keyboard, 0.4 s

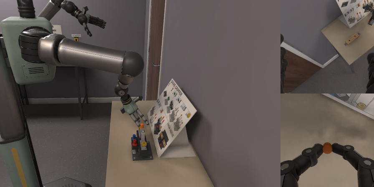R -6 613 968, 36 92 17, 56 -7 -83, 10, tips 0 -14 144, 23 92 137, 0 13 146, -23 89 140. L -296 131 1354, 80 56 -20, -47 38 -80, 126, tips 0 76 145, 23 -74 147, 0 -74 147, -23 -74 147. Camera 657, 1 41 91, 100 -3 0

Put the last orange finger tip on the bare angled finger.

R> d4 r78 s36 l2 x10 index 0 -9 5 middle 0 -1 0 ring 0 -5 3
